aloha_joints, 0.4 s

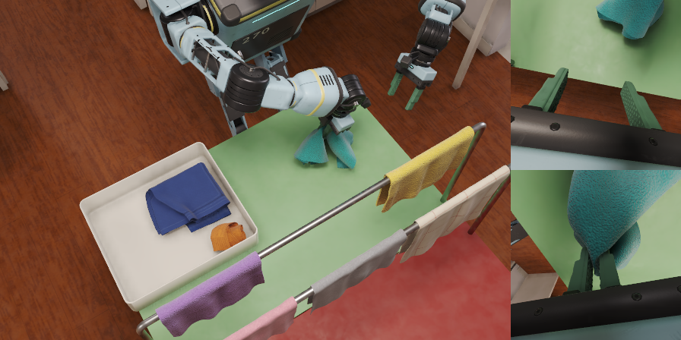R joints 126 1 -118 90 114 -77 -12, 412 -5 912, -18 -21 -96, 98 -1 -18, 10. L joints 130 64 -118 117 105 -46 -49, 470 223 968, 19 -49 -85, -98 0 -21, 70. Torso joints 443. Base. Camera 1150 -612 2372, -44 22 -87, 51 86 -4
[2.267, 1.109, -2.051, 2.035, 1.832, -0.810, -0.852, 0.63, 2.202, 0.019, -2.064, 1.567, 1.995, -1.338, -0.212, 0.09, 0.443, 0.000, 0.000, 0.000]

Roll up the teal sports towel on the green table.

[2.288, 1.105, -2.073, 2.037, 1.840, -0.802, -0.854, 0.63, 2.180, 0.047, -2.116, 1.499, 2.026, -1.387, -0.331, 0.07, 0.443, 0.000, 0.000, 0.000]
